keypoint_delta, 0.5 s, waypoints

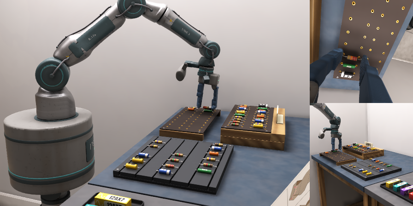R 202 343 1410, -12 99 4, -92 -13 37, 49. Camera 394, 0 23 97, 100 1 0

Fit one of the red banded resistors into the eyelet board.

R503511510496500501506502495
